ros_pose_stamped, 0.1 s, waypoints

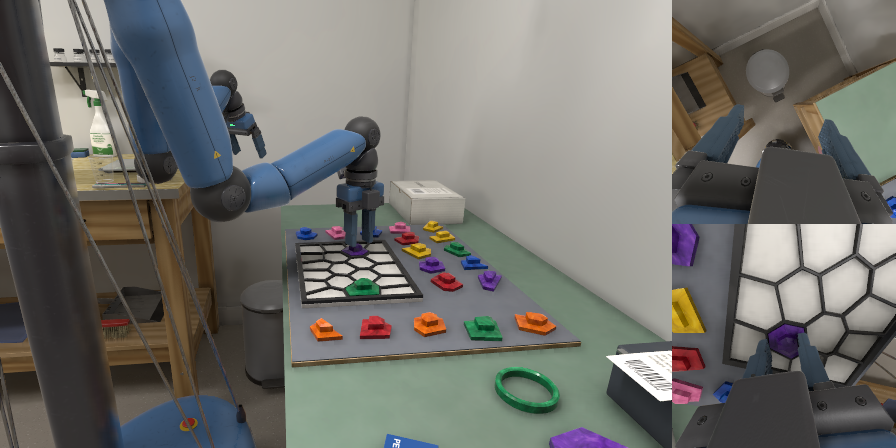R 474 -105 57, 0 1 -100, -98 -20 -1, 35. L 357 448 177, 33 28 -90, 61 -79 -2, 94. Base. Camera 75 -895 377, 38 87 -31, 92 -40 1
right_pose: {position: {x: 0.4742, y: -0.1047, z: 0.0571}, orientation: {x: -0.774, y: 0.634, z: 0.000, w: 0.004}}
right_gripper: {position: 0.0346}
left_pose: {position: {x: 0.3572, y: 0.4484, z: 0.1769}, orientation: {x: -0.924, y: -0.311, z: -0.208, w: 0.082}}
left_gripper: {position: 0.0940}
base: {forward: 0.0000, left: 0.0000, turn_left: 0.000}

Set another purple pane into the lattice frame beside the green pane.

right_pose: {position: {x: 0.4829, y: -0.1124, z: 0.0634}, orientation: {x: -0.772, y: 0.635, z: 0.000, w: 0.004}}
right_gripper: {position: 0.0476}
left_pose: {position: {x: 0.3572, y: 0.4483, z: 0.1772}, orientation: {x: -0.924, y: -0.311, z: -0.208, w: 0.082}}
base: {forward: -0.0006, left: 0.0003, turn_left: 0.000}
